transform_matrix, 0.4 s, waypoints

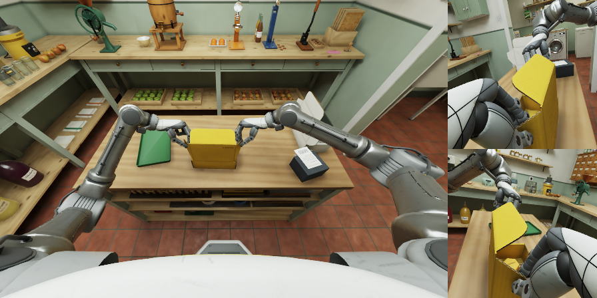R 560 -73 965, -29 36 -89, 53 83 16, 0, tips 17 43 133, 19 56 134, 5 56 134, -12 54 131. L 553 163 965, -27 -38 -89, -56 81 -17, 0, tips 17 -42 133, 26 -56 134, 7 -55 133, -11 -47 61. Base. Head 0 52. Camera 132 0 1475, 61 0 -79, 0 -100 0
right matrix: -0.800 0.526 -0.288 0.560 0.421 0.835 0.355 -0.073 0.427 0.163 -0.889 0.965; gripper: 0.000; thumb: 0.017 0.043 0.133; index: 0.019 0.056 0.134; middle: 0.005 0.056 0.134; ring: -0.012 0.054 0.131
left matrix: -0.780 -0.565 -0.269 0.553 -0.455 0.807 -0.377 0.163 0.430 -0.172 -0.887 0.965; gripper: 0.000; thumb: 0.017 -0.042 0.133; index: 0.026 -0.056 0.134; middle: 0.007 -0.055 0.133; ring: -0.011 -0.047 0.061
base: 0.000 0.000 0.000
head: 0.001 0.909

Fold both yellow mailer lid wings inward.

right matrix: -0.727 0.664 -0.176 0.549 0.590 0.735 0.335 -0.082 0.352 0.140 -0.926 0.967; thumb: 0.017 0.042 0.133
left matrix: -0.698 -0.698 -0.162 0.542 -0.619 0.701 -0.354 0.172 0.360 -0.146 -0.921 0.968; thumb: 0.017 -0.042 0.132; middle: 0.008 -0.055 0.133
head: 0.000 0.906
